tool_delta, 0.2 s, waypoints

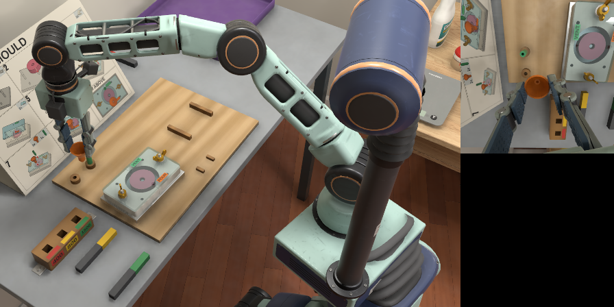R -326 977 882, -1 100 0, 96 1 -29, 39. Base. Camera 1124, 1 75 66, 100 -1 0

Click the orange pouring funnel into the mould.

R510607500499500499489 B500500499
